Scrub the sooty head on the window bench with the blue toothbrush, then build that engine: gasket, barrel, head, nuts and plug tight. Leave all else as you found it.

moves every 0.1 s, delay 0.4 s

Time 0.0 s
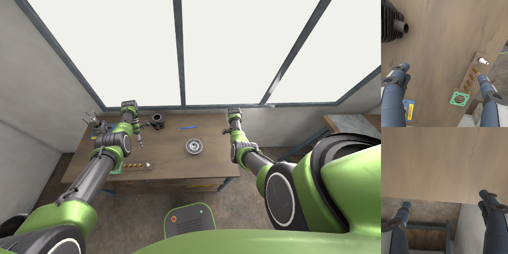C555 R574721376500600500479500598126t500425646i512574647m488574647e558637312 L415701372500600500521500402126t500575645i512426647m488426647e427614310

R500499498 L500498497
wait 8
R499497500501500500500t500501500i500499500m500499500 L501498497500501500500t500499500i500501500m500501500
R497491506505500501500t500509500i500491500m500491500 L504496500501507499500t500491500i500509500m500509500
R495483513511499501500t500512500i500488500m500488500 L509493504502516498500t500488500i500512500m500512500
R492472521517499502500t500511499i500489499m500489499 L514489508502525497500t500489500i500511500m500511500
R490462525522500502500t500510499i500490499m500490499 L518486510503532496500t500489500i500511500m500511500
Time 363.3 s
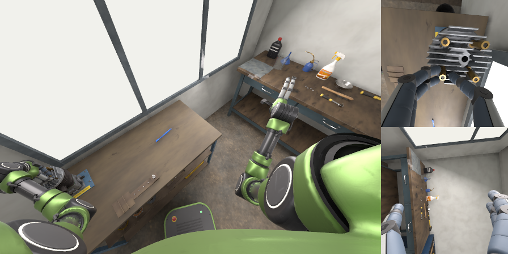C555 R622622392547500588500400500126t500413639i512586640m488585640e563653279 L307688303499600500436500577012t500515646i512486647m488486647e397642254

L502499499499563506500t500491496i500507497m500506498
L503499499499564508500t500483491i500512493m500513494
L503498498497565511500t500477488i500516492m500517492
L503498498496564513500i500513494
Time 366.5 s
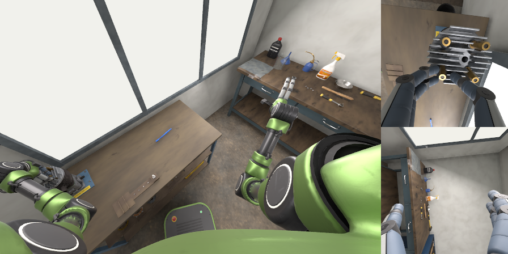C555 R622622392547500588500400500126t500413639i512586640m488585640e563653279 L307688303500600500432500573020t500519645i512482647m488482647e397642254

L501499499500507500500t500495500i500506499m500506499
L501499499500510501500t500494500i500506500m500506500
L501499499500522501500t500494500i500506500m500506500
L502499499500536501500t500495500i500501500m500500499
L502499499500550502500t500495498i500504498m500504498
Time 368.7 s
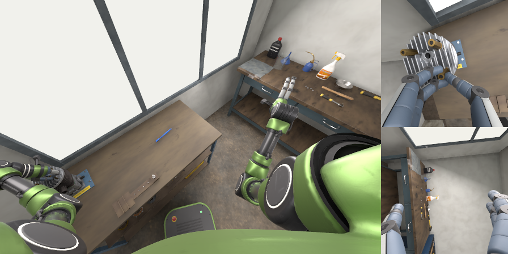C555 R622622392547500588500400500126t500413639i512586640m488585640e562653279 L309688303473596508591522535000t500508643i512489647m488502642e387634257

L496494500506449486500t500503500i500496500m500494501
L496497501506440486500t500507500i500494499m500484503
L496499501505436487500t500509501i500496499m500479505
L496500501504434489500t500505501m500476506
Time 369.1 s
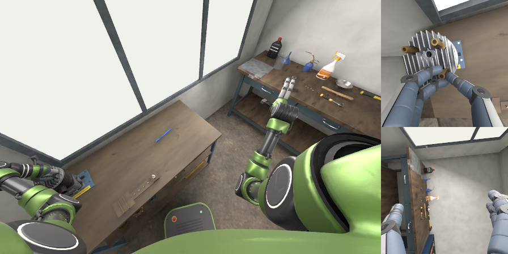C555 R622622392547500588500400500126t500413639i512586640m488585640e562653279 L309687303479598506581514557001t500512644i512486647m488501642e386633257

L496501500503434492500t500501501m500477505
L499502499502435494500m500494502
L500501499501435496500m500503500
L501500500501439498500i500501500m500507499
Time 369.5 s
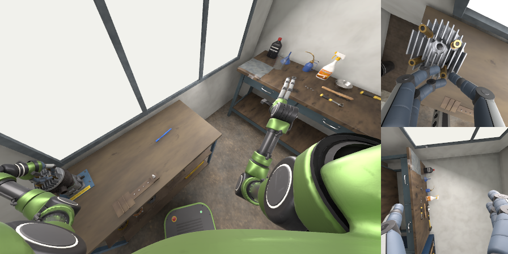C555 R622622392547500588500400500126t500413639i512586640m488585640e562653279 L307687303493600501522501597020t500520645i512482646m488484645e388636254

L501499501501457500500
Lm500503500
hold
L500499499500499500500
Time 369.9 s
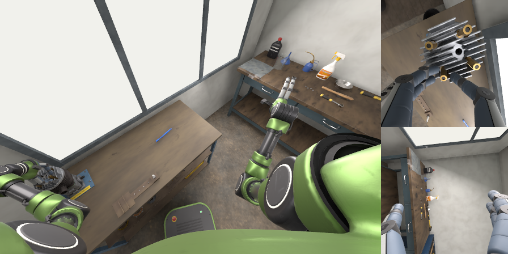C555 R622622392547500588500400500126t500413639i512586640m488585640e563653279 L307688303500600499455501589022t500519645i512481646m488478647e396641254

hold
L501499498t500497500i500504500m500504500
L501499498500502500500t500496500m500505500
L502499499500505500500t500496500i500505500m500505500
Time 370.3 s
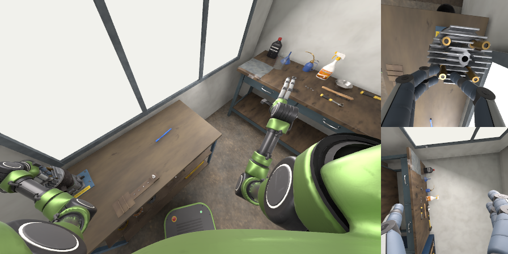C555 R622622392547500588500400500126t500413639i512586640m488585640e562653279 L307688303499600500432500573020t500519645i512482646m488482647e397642254

L501499499500507500500t500496500i500505500m500505500
L501499499500511500500t500496500i500505500m500505500
L501499499500522501500t500496500i500505500m500505500
L502499499500536501500t500501500i500501500m500501500
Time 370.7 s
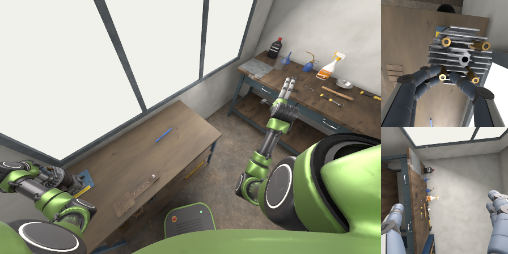C555 R622622392547500588500400500126t500413639i512586640m488585640e563653279 L307688303500600500433500574014t500516645i512485646m488485647e397642254

L502499499500549503500t500493496i500506497m500506497
L502499499500558504500t500484492i500512494m500511494
L502499499500563506500t500479489i500516492m500515492
L503498499499565508500i500512494m500513494
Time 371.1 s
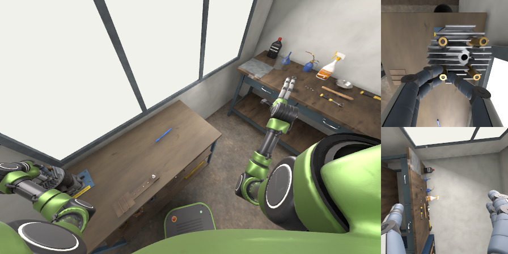C555 R622622392547500588500400500126t500413639i512586640m488585640e562653279 L307688303499600499448500585006t500513646i512489647m488490647e395641254

L503498498497565511500t500482491i500513494
L503498497496564514500
L502498497493564516500
L501498498492560517500
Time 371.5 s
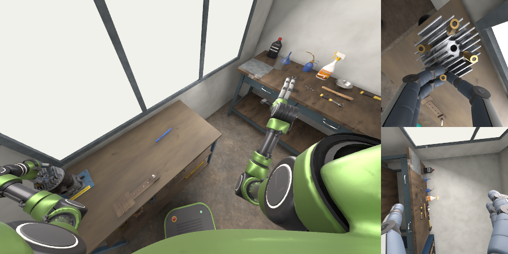C555 R622622392547500588500400500126t500413639i512586640m488585640e563653279 L308688303494600501514500599000t500510644i512492645m488494644e389636254

L501498499493542513500
L499498499496522507500i500517492
hold
L498497499i500519491m500504498
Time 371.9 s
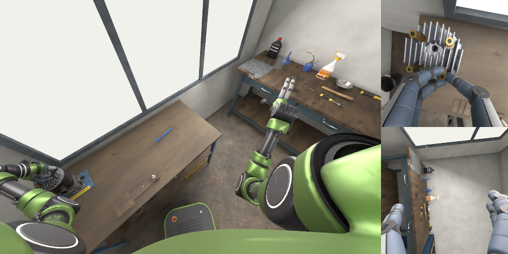C555 R622622392547500588500400500126t500413639i512586640m488585640e562653279 L309688303479598505579514560000t500509643i512490646m488500643e386634257

hold
L498497499500499501500t500487494i500515494m500502499
L498497499501495500500t500496498i500505498m500501499
L497497499502489498500t500501500i500499500m500499500
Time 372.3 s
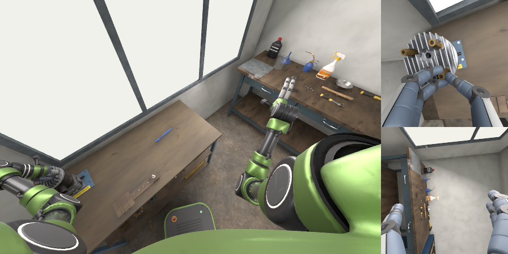C555 R622622392547500588500400500126t500413639i512586640m488585640e562653279 L309688303473596508591522536000t500508643i512489647m488501642e387634258

L497495500504476493500t500502500i500498500m500498500
L496493500506462489500t500503500i500497500m500496501
L496494501506449486500t500503500i500496500m500494501
L496496501506441486500t500507501i500495500m500484503
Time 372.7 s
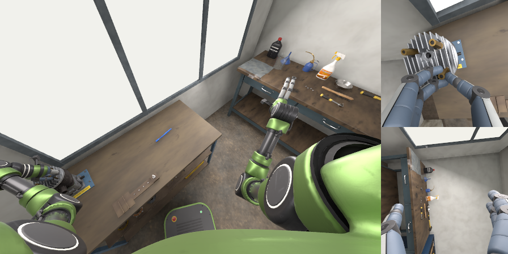C555 R622622392547500588500400500126t500413639i512586640m488585640e562653279 L309688303474596508589521540000t500510643i512488647m488501642e387634257

L497499501505436487500t500508501m500480504
L497500501504434489500t500504501m500477505
L497501500503434491500t500501501m500480504
L499501499502435494500m500496502
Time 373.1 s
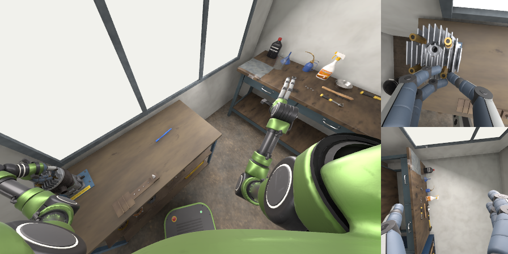C555 R622622392547500588500400500126t500413639i512586640m488585640e562653279 L308687303488599502550504586010t500516644i512483647m488496642e386634256

L499500499501435496500i500500499m500504500
L500499500501439498500
L501499500501457500500m500504500
Lm500502500
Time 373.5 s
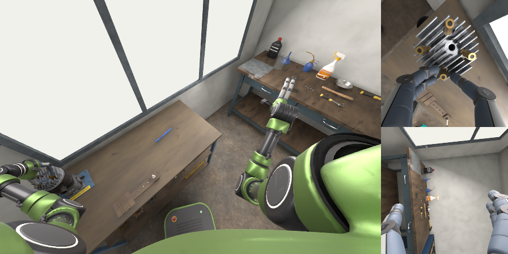C555 R622622392547500588500400500126t500413639i512586640m488585640e563653279 L307688303498600499473500596023t500519645i512482647m488476647e392639254

hold
L500499499500499500500
hold
Lt500496500i500503500m500504500
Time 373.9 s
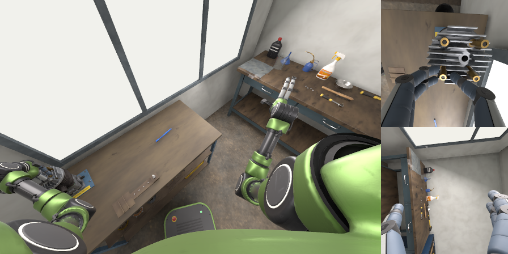C555 R622622392547500588500400500126t500413639i512586640m488585640e562653279 L307687303499600500432500573020t500519645i512482646m488481647e397642254

L501499499500502500500i500504500m500505500
L501499499500505500500t500496500i500504500m500505500
L501499499500507500500t500496500i500504500m500505500
L501499500500511500500t500496500i500504500m500505500
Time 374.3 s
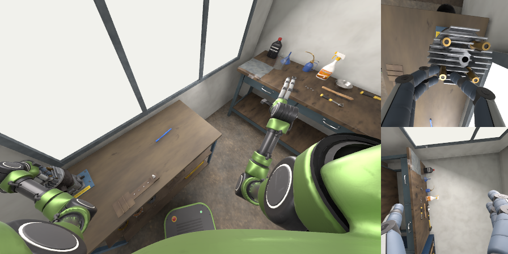C555 R622622392547500588500400500126t500413639i512586640m488585640e563653279 L307688303500600500432500573019t500518645i512483646m488482647e398642254

L501499499500522501500t500496500i500504500m500505500
L502499499500536501500t500501500i500504500m500501500
L502500499500549503500t500496498i500503499m500504498
L502500499500558504500t500487494i500508496m500509495
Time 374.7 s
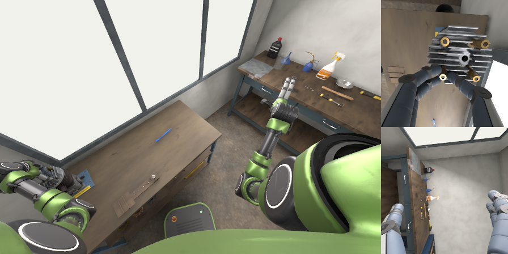C555 R622622392547500588500400500126t500413639i512586640m488585640e562653279 L307688303500600500438500578008t500513645i512487646m488488647e397641254

L502499499500563506500t500480490i500513493m500515493
L503498499499565508500t500480490i500513494m500514494
L503498498497565511500
L503498497496564514500
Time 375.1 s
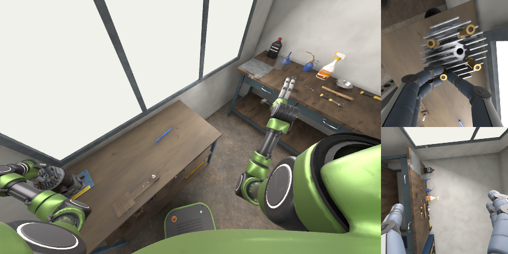C555 R622622392547500588500400500126t500413639i512586640m488585640e563653279 L308688303496600500495500600001t500510644i512492645m488492645e392639254

L502498497493564516500m500511494
L501498498492560517500i500515493
L500498498493542513500
L499497499496522507500
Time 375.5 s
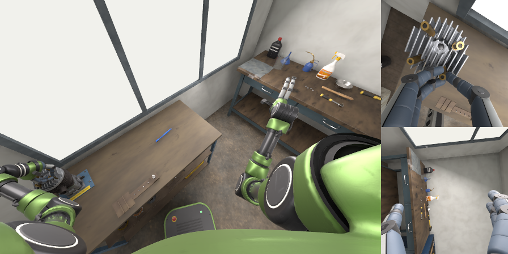C555 R622622392547500588500400500126t500413639i512586640m488585640e562653279 L308688303485599503559506580000t500509644i512490646m488497644e387634255

Li500518492m500505498
L498497499
L498497499500500501500
Lt500487494i500514494m500503499
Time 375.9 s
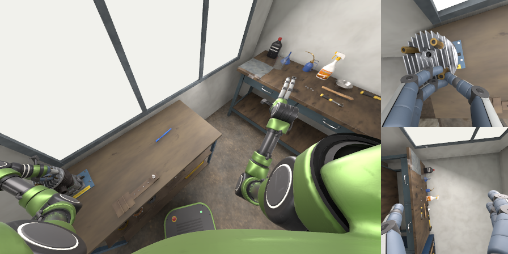C555 R622622392547500588500400500126t500413639i512586640m488585640e562653279 L309688303473596508591522536000t500508643i512488647m488501642e387634257

Lt500495498i500505498m500501499
Lt500501500i500499500m500499500
Lt500502500i500498500m500497500
Lt500503500i500497500m500496501
Lt500503500i500496500m500494501
Lt500508501i500494500m500483504
Lt500509501i500496500m500477505
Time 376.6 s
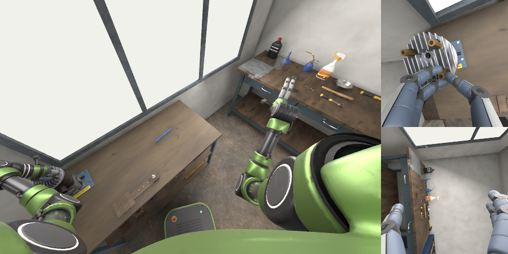C555 R622622392547500588500400500126t500413639i512586640m488585640e562653279 L309688303474596508591522535000t500511644i512486647m488501642e387634258

Lt500505501m500476505
Lm500482503
Lt500501501m500497501
Lm500504500
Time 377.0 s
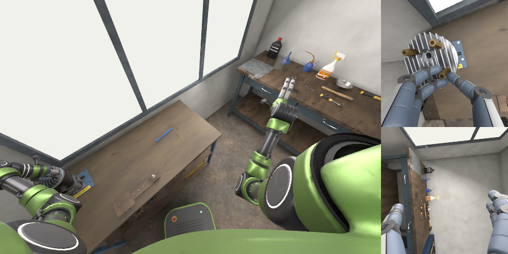C555 R622622392547500588500400500126t500413639i512586640m488585640e562653279 L309688303473596508591522535012t500516645i512482647m488493643e387634258

L501499498500500501500m500507500
L501494498502500503500
L501488499504498505500m500502500
L499481500505494505500
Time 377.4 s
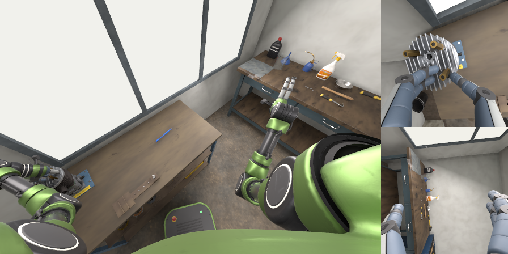C555 R622622392547500588500400500126t500413639i512586640m488585640e562653279 L308687303473596508591523535023t500519645i512481647m488477647e387634258

L497477501504488504500
L493479502502479499500
L490482503500472495500
L486486504500467492500
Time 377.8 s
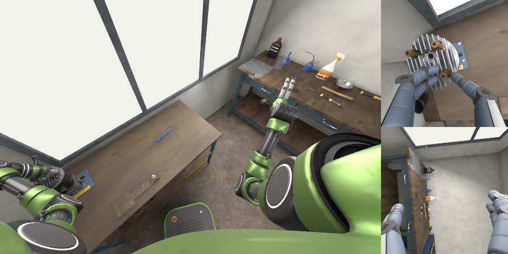C555 R622622392547500588500400500126t500413639i512586640m488585640e563653279 L308684303468594511589525538022t500520646i512481647m488481647e390636256

L485489502500465492500
L484490501501464492500
L484491500502463493500
L485493499503463494500
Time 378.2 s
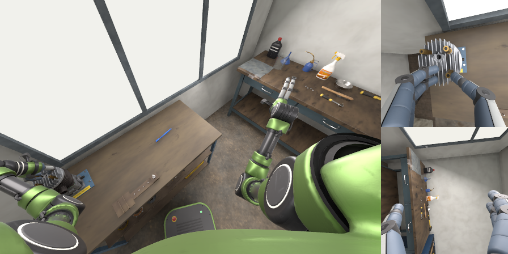C555 R622622392547500588500400500126t500413639i512586640m488585640e562653279 L305678304469595504577523560022t500520646i512481647m488481647e387634258

L485494499503463494500
L485497499504464495500
L485499500504464496500
L486502499505464497500
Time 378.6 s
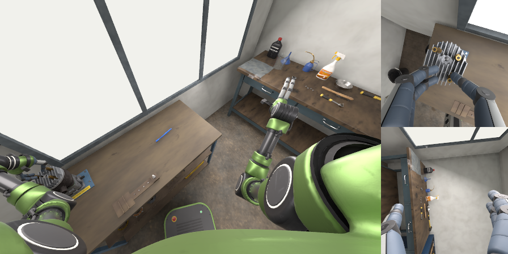C555 R622622392547500588500400500126t500413639i512586640m488585640e563653279 L299675304481598492541515590022t500520646i512481647m488481647e382629259

L486503500505463497500
L487505499505463498500
L487506500506463498500
L488508499506464499500
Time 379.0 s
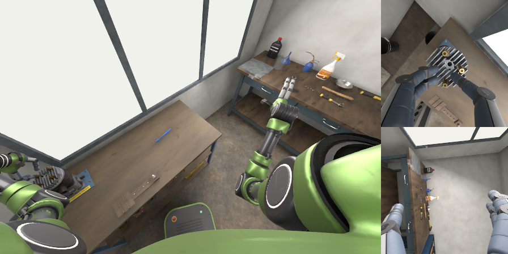C555 R622622392547500588500400500126t500413639i512586640m488585640e563653279 L294675304491599490499509600022t500520646i512481647m488481647e379626259

L488510498506465499500
L490512498505470499500
L492514498504476500500
L496515498503485500500
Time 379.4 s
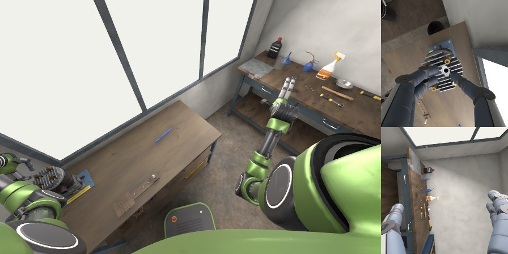C555 R622622392547500588500400500126t500413639i512586640m488585640e563653279 L289678305498600495455504589022t500520646i512481647m488481647e378625259

L499516499
L501514499501497501500
L501511499500499501500
hold
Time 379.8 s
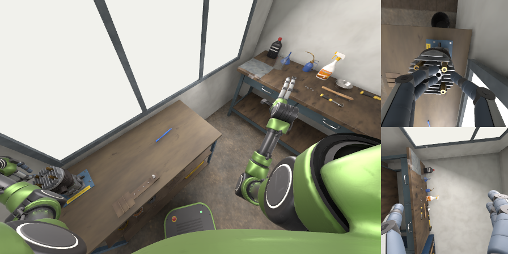C555 R622622392547500588500400500126t500413639i512586640m488585640e563653279 L286682304500600499431500573022t500520646i512481647m488481647e378625259

L501502499
hold
hold
hold
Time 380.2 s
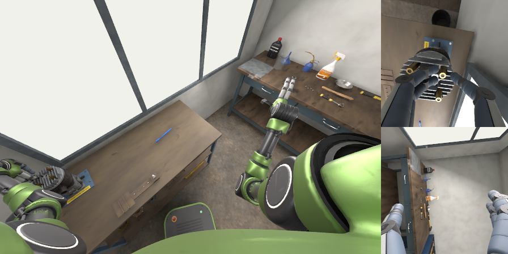C555 R622622392547500588500400500126t500413639i512586640m488585640e563653279 L285687304499600500428500569022t500520646i512481647m488481647e379626259

L501499499500502500500t500494500i500506500m500506500
L501499499500504500500
L501499499500506500500t500494500i500506500m500506500
L502499499500510501500t500494500i500507500m500506500
L502499499500520501500t500494500i500506500m500506500
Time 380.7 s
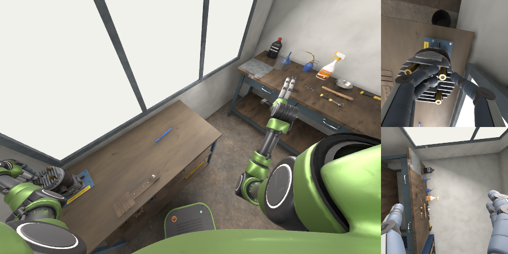C555 R622622392547500588500400500126t500413639i512586640m488585640e563653279 L285688304499600500429500570020t500519646i512482647m488482647e378626259

L502499499500532502500t500494499i500507499m500506499
L502498499500544504500t500499499i500502499m500507499
L503498499500552506500t500494497i500505497m500504498
L503498499499556508500t500485493i500512495m500509496
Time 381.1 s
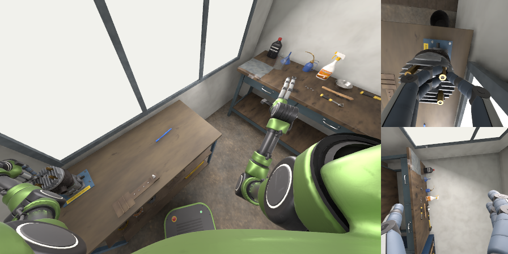C555 R622622392547500588500400500126t500413639i512586640m488585640e563653279 L285688304499600500438499578005t500511646i512489648m488489647e378625259

L502498499498558510500t500477488i500519491m500513493
L502498498496558512500t500477487i500521490
L502498498494557513500t500479489i500519491m500514493
L501497498492557515500
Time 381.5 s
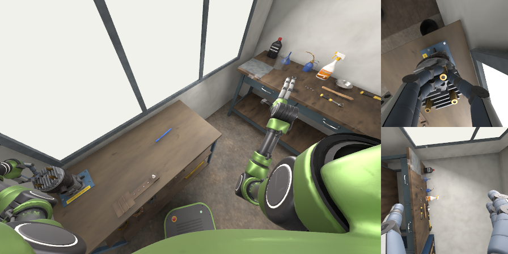C555 R622622392547500588500400500126t500413639i512586640m488585640e563653279 L286688304493600501491499600002t500511646i512489647m488493646e373620258

L500497498491554515500m500512494
L499497498494538511500i500521490m500510495
L498497499497520506500
L498497499i500523488m500504498
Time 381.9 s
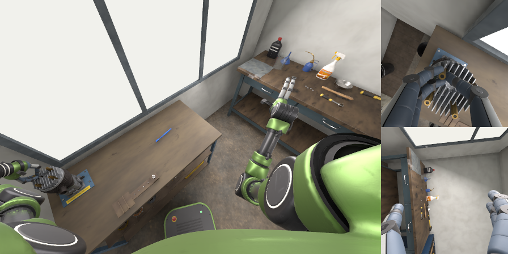C555 R622622392547500588500400500126t500413639i512586640m488585640e562653279 L287688304480598504556509582000t500508644i512489648m488497644e368613259

hold
hold
L497497499500496500500t500485492i500518492m500503499
L497496499501490499500t500495498i500506498m500501500
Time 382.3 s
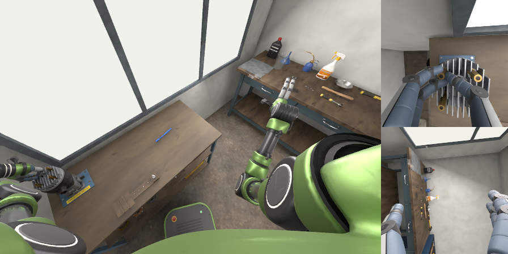C555 R622622392547500588500400500126t500413639i512586640m488585640e562653279 L287688304473596507579518558000t500508644i512489648m488500643e367611261

L496494499504478495500t500501500i500499500m500499500
L496492500506466491500t500502500i500498500m500497500
L495492500507454488500t500502500i500497500m500496500
L496494500507447487500t500503500i500496500m500494501
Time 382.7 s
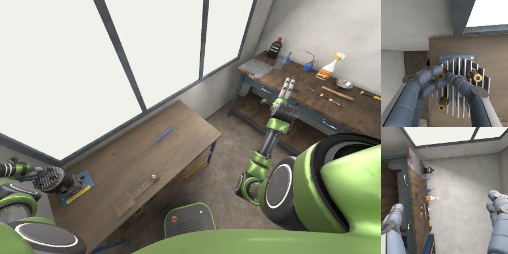C555 R622622392547500588500400500126t500413639i512586640m488585640e562653279 L287688304474596506577517561000t500509644i512488648m488501643e367611261

L496497500506443488500t500508500i500493499m500484503
L496498500505441489500t500508500i500496498m500481503
L497499499504441491500t500504500m500479504
L498501499503441493500m500485502
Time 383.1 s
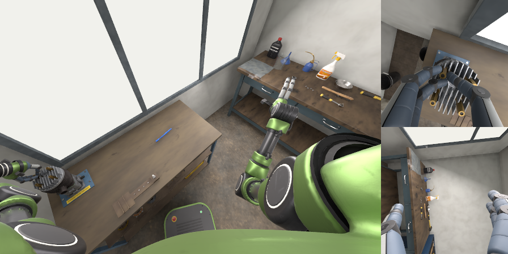C555 R622622392547500588500400500126t500413639i512586640m488585640e563653279 L287687304485599503541504591004t500513645i512485648m488498643e368613259

L499501499501442495500m500498501
L500500500501445497500m500504500
L501499501501462499500
hold
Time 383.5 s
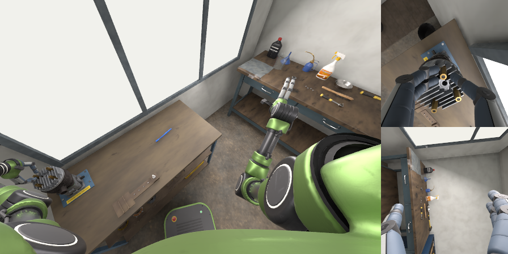C555 R622622392547500588500400500126t500413639i512586640m488585640e563653279 L286687304496600500472499596022t500519645i512482647m488478646e374621258

L501498500500494500500
hold
L501499499
hold
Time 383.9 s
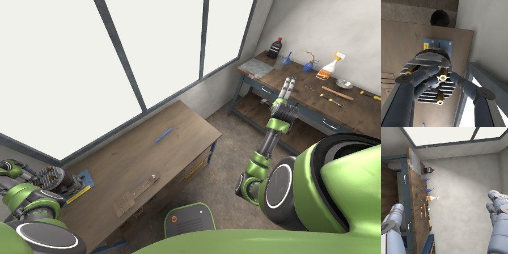C555 R622622392547500588500400500126t500413639i512586640m488585640e563653279 L285688304499600500429499570021t500519645i512481647m488481646e378626259

hold
hold
hold
L502499499
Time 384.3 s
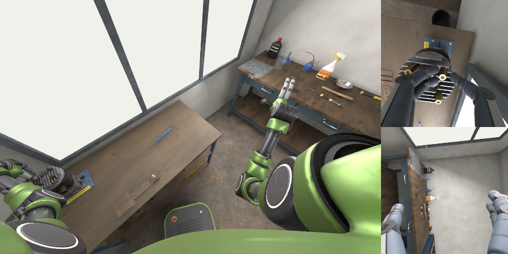C555 R622622392547500588500400500126t500413639i512586640m488585640e563653279 L285688304499600500428500570020t500519645i512481647m488481646e378625259

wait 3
L502498499500502500500t500497500i500504500m500503500
L502498499500504500500t500496500i500505500m500504500
L501498499500506501500i500505500m500504500
L501499499500509501500t500496500i500505500m500504500
L502499499500520501500t500496500i500505500m500504500
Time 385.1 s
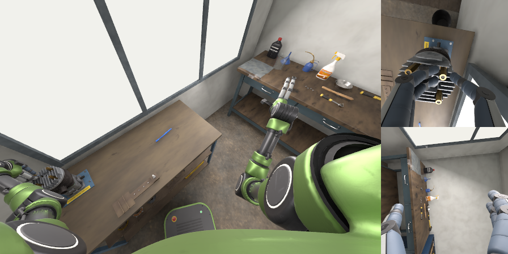C555 R622622392547500588500400500126t500413639i512586640m488585640e563653279 L285688304499600500429500570019t500518645i512482647m488482646e379626259

L502499499500533502500t500496500i500505500m500504500
L502499499500545504500t500496501i500501500m500504501
L502498499500552506500t500501500m500504500
L503499499499556508500i500499500m500505500
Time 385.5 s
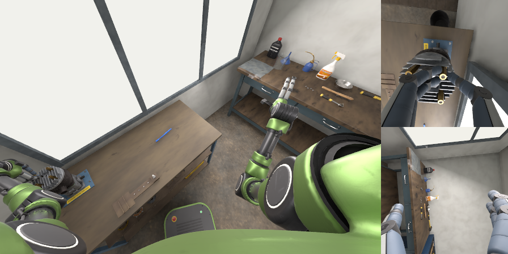C555 R622622392547500588500400500126t500413639i512586640m488585640e563653279 L286688304498600500442499581008t500513645i512489647m488488646e378625259

L503498499498557509500m500506500
L503498499496557512500t500494498i500504498m500502499
L503498499494557513500t500486495i500511496m500508496
L503499499492557515500t500480490i500517492m500513492
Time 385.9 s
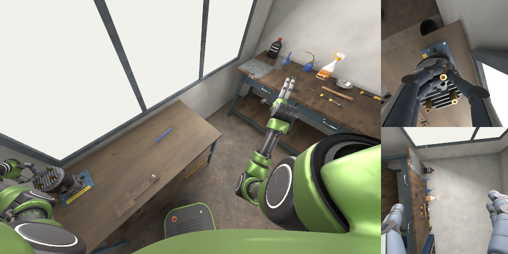C555 R622622392547500588500400500126t500413639i512586640m488585640e563653279 L286688304493600501491499600007t500514646i512488647m488491647e373620258

L502499499491554515500t500480489i500517492m500514492
L501498499493538511500t500481490i500517492
Li500519491m500512494
Lm500511495
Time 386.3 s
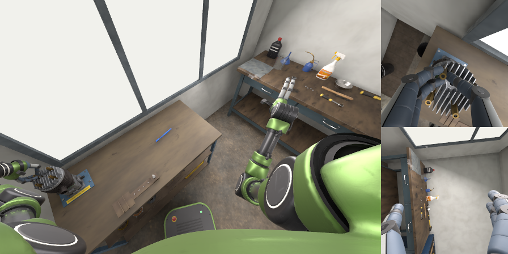C555 R622622392547500588500400500126t500413639i512586640m488585640e563653279 L287688304479598504556509582000t500510644i512490646m488495645e368613259

Li500521490m500508496
hold
Lt500486494i500516493m500506498
L499497500501496500500t500495498i500506498m500502499
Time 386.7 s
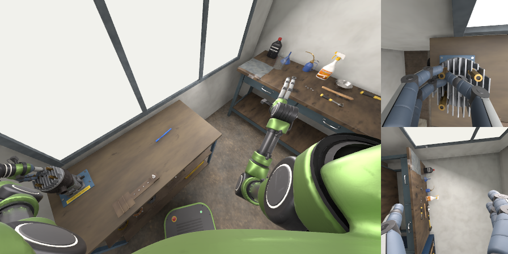C555 R622622392547500588500400500126t500413639i512586640m488585640e563653279 L287688304472596506579519558000t500509644i512488647m488498644e368612261

L498497500502491498500t500501500i500499500m500499500
L498494500504478495500t500502500i500498500m500498500
L497492500506466491500t500503500i500497500m500496500
L497493501507454489500t500503500i500496500m500495500
L497496500507447487500t500507500i500496499m500488501
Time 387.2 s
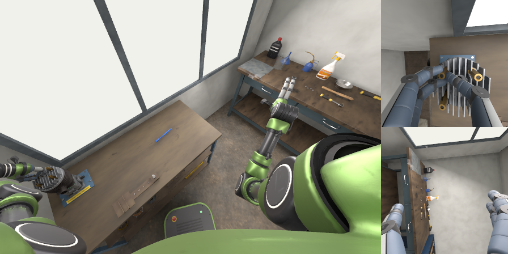C555 R622622392547500588500400500126t500413639i512586640m488585640e562653279 L287688304473596506578518560000t500510644i512487647m488498644e368612261

L498499500506443488500t500506501m500486502
L498500500505443489500t500504501m500487502
L499501500504443491500m500495501
L500500499503442492500m500500501
